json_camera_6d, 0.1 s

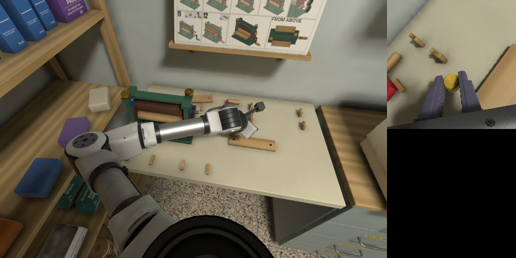R 209 -18 738, 49 3 87, 63 68 -37, 21. Base. Head 10 50. Camera 605, 0 -65 -76
{"arm": {"position": [0.209, -0.018, 0.738], "rotation": [0.606, -0.732, -0.310, 0.630, 0.680, -0.375], "gripper": 0.021}, "base": [0.000, 0.000, 0.000], "head": [0.183, 0.868]}

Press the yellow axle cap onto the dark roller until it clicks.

{"arm": {"position": [0.191, -0.022, 0.731], "rotation": [0.706, -0.651, -0.278, 0.606, 0.759, -0.237], "gripper": 0.000}, "base": [0.000, 0.000, 0.000], "head": [0.181, 0.868]}
